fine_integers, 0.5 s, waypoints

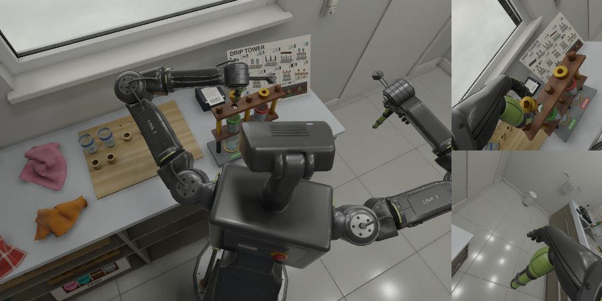R 489 -373 1134, -1 1 -100, 58 -82 -1, 96, tips 15 -12 123, 21 106 124, 4 106 125, -13 107 122, -28 104 102. L 435 176 1176, 2 2 -100, -97 -25 -2, 31, tips 15 -22 124, 24 -66 125, 6 -68 126, -10 -43 56, -22 -41 51. Base. Camera -262 68 1941, 51 10 -85, 23 -97 3
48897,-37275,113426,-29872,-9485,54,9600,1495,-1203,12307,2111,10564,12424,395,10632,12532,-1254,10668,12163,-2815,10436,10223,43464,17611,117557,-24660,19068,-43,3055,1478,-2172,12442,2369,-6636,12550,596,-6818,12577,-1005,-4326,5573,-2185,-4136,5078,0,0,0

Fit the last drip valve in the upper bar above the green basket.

48906,-37254,113430,-29881,-9489,54,9600,1492,-1200,12307,2113,10562,12425,393,10631,12533,-1256,10666,12164,-2816,10434,10224,43875,17915,114806,-25006,19346,283,1588,1593,-3923,12038,2213,-5841,12331,600,-5801,12220,-1018,-4353,5555,-2141,-4124,5095,1,-22,0
